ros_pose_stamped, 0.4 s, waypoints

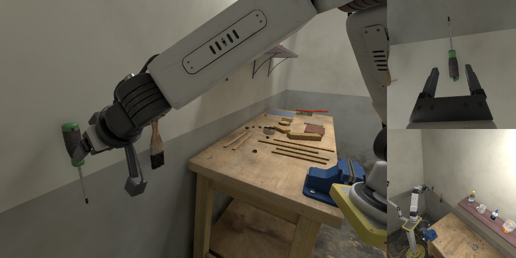R 705 134 279, 74 -27 -61, 35 94 0, 52. Camera 443 409 440, 22 -92 -32, -97 -25 3
pose: {position: {x: 0.7052, y: 0.1336, z: 0.2793}, orientation: {x: 0.159, y: 0.883, z: -0.077, w: 0.434}}
gripper: {position: 0.0523}

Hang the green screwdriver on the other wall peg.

finished: true
